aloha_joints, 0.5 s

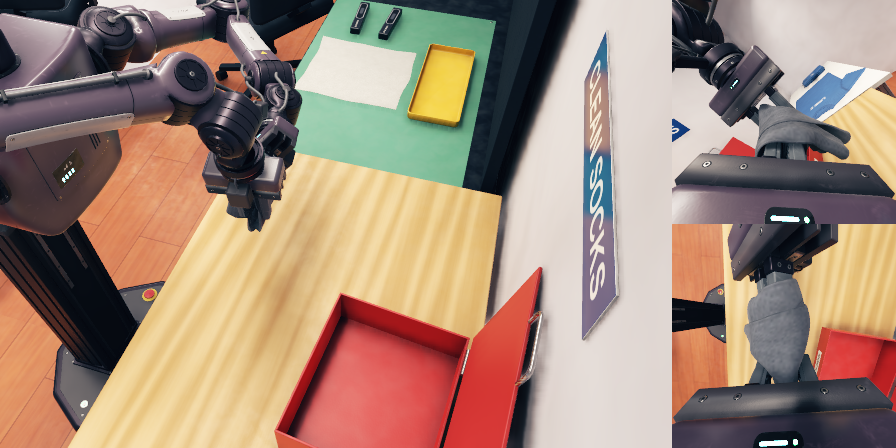R joints 145 15 -127 98 -49 52 -100, 471 -19 299, -2 16 -99, 99 14 0, 28. L joints 56 64 -61 121 -12 27 23, 464 9 319, 15 -99 0, -62 -9 -78, 6. Torso joints 681. Base. Camera 755 -529 961, -18 61 -77, 96 28 0
[0.974, 1.119, -1.071, 2.105, -0.210, 0.476, 0.404, 0.06, 2.530, 0.254, -2.219, 1.703, -0.857, 0.909, -1.744, 0.26, 0.681, 0.000, 0.000, 0.000]

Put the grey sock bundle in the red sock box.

[0.975, 1.111, -1.074, 2.108, -0.213, 0.476, 0.398, 0.00, 2.528, 0.253, -2.214, 1.700, -0.855, 0.902, -1.735, 0.11, 0.681, 0.000, 0.000, 0.000]
